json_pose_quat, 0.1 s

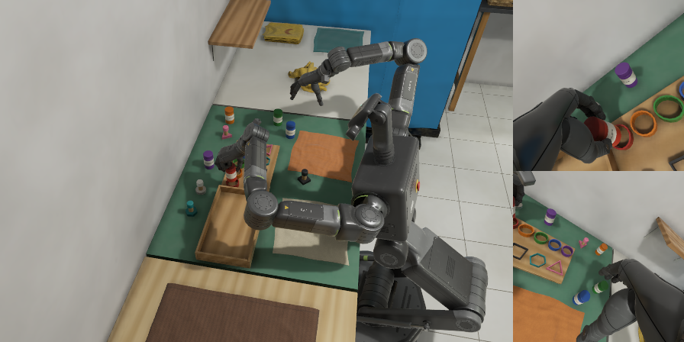R 434 -257 249, 0 0 -100, 100 0 0, 96, tips 15 -12 123, 21 106 124, 4 106 125, -13 107 122, -28 104 102. L 616 75 104, 0 0 -100, -98 -19 0, 31, tips 16 -21 124, 24 -66 125, 6 -70 125, -10 -43 56, -22 -42 51. Base. Camera 33 1166 1327, 28 -65 -71, -92 -39 -1
{"right": {"position": [0.434, -0.257, 0.249], "rotation": [0.002, -0.707, -0.707, 0.001], "gripper": 0.096, "thumb": [0.015, -0.012, 0.123], "index": [0.021, 0.106, 0.124], "middle": [0.004, 0.106, 0.125], "ring": [-0.013, 0.107, 0.122], "little": [-0.028, 0.104, 0.102]}, "left": {"position": [0.616, 0.075, 0.104], "rotation": [0.001, 0.773, -0.635, 0.000], "gripper": 0.031, "thumb": [0.016, -0.021, 0.124], "index": [0.024, -0.066, 0.125], "middle": [0.006, -0.070, 0.125], "ring": [-0.010, -0.043, 0.056], "little": [-0.022, -0.042, 0.051]}, "base": [0.000, 0.000, 0.000]}

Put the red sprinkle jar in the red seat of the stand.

{"right": {"rotation": [0.001, -0.707, -0.707, 0.000]}, "left": {"position": [0.616, 0.071, 0.089], "rotation": [0.002, 0.772, -0.635, 0.002], "gripper": 0.017, "thumb": [0.016, -0.036, 0.121], "index": [0.023, -0.061, 0.123], "middle": [0.006, -0.061, 0.122], "ring": [-0.010, -0.043, 0.055]}}
